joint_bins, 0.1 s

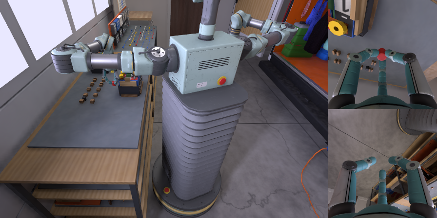R joints 117 85 -105 125 -123 121 108, 329 -421 232, 0 0 -100, 33 94 0, 34, tips 0 -25 146, 22 12 147, -22 12 147. L joints 114 81 -116 128 -122 104 -137, 341 399 172, 0 1 -100, -86 -51 -1, 18, tips 0 15 146, 15 -9 146, -15 -9 146. Torso joints 380. Base. Camera -640 439 729, 72 -27 -64, -35 -94 1

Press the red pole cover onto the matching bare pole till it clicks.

128 128 128 128 128 128 128 62 128 128 128 128 128 128 128 128 128 127 112 131 127 135 122 126 5 128 128 128 128 128 128 128 128 128 128 128 128 128
